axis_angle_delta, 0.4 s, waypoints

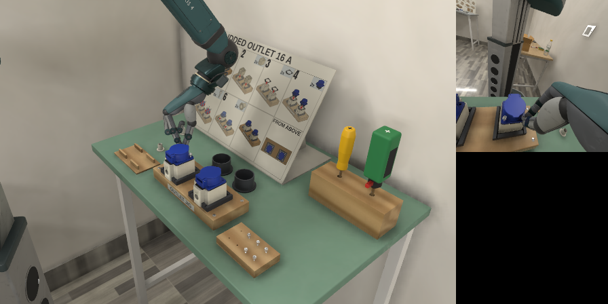R 212 -424 95, -36 -2 -93, 5 100 -4, 0, tips 15 39 124, 16 52 126, 7 44 73. Base. Camera -639 -424 608, 84 -11 -54, -13 -99 1

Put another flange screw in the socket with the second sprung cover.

position: 0.7 0.0 1.2; rotation: -0.30 0.73 0.61 0.2; thumb: 0.0 0.2 0.0; index: 0.0 -0.1 0.0; middle: 0.0 0.0 0.0
base: 0.0 0.0 0.0
